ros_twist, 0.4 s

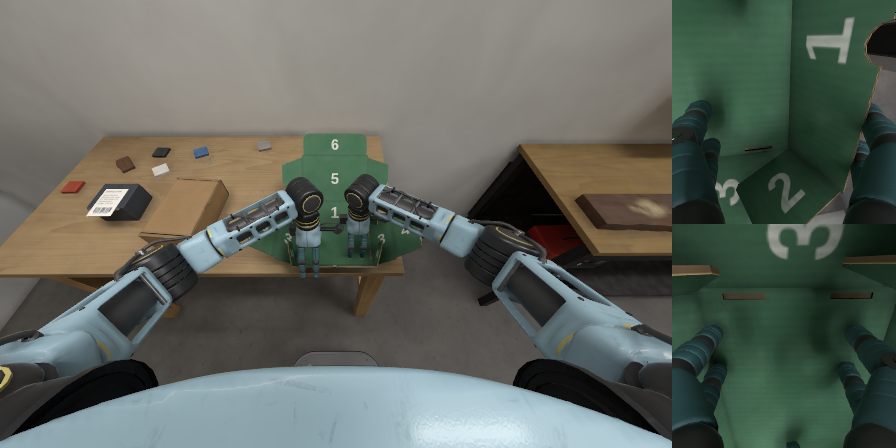R 488 -63 866, 0 0 -100, -100 0 0, 98, tips 19 -57 131, 19 57 131, -19 57 132, -19 -60 131. L 415 72 894, -18 1 -98, -98 0 18, 112, tips 18 67 131, 19 -66 131, -19 -66 131, -19 68 131. Base. Head 0 56. Camera 120 1 1495, 56 0 -83, 0 -100 0

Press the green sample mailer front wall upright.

right_twist: {linear: {x: -0.001, y: 0.000, z: 0.011}, angular: {x: 0.00, y: 0.00, z: 0.00}}
right_gripper: {position: 0.100}
right_thumb: {thumb_x: 0.000, thumb_y: 0.000, thumb_z: 0.000}
right_index: {index_x: 0.000, index_y: 0.006, index_z: 0.000}
right_middle: {middle_x: 0.000, middle_y: 0.003, middle_z: -0.002}
right_ring: {ring_x: 0.000, ring_y: 0.005, ring_z: -0.001}
left_twist: {linear: {x: -0.001, y: -0.001, z: -0.055}, angular: {x: 0.00, y: 0.00, z: 0.00}}
left_gripper: {position: 0.112}
left_thumb: {thumb_x: 0.002, thumb_y: 0.000, thumb_z: 0.001}
left_index: {index_x: 0.000, index_y: 0.000, index_z: 0.000}
left_middle: {middle_x: 0.000, middle_y: 0.000, middle_z: 0.000}
left_ring: {ring_x: 0.000, ring_y: 0.000, ring_z: 0.000}
cmd_vel: {linear: {x: 0.000, y: 0.000}, angular: {z: 0.000}}
head: {pan: 0.00, tilt: 0.00}
